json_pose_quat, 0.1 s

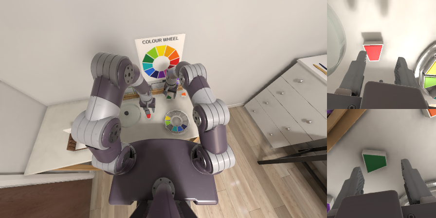R 534 -55 856, -1 -1 -100, -33 -94 1, 60. L 385 98 887, 0 -1 -100, -7 -100 1, 46. Base. Head 0 60. Camera 11 1 1560, 49 0 -87, 0 -100 0
{"right": {"position": [0.534, -0.055, 0.856], "rotation": [0.005, 0.985, -0.170, -0.003], "gripper": 0.060}, "left": {"position": [0.385, 0.098, 0.887], "rotation": [0.007, 0.999, -0.036, 0.002], "gripper": 0.046}, "base": [0.000, 0.000, 0.000], "head": [-0.001, 1.051]}

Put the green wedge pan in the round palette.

{"right": {"position": [0.539, -0.048, 0.855], "rotation": [0.000, 0.983, -0.183, 0.001]}, "left": {"position": [0.388, 0.106, 0.921], "rotation": [0.003, 1.000, -0.026, 0.002]}}
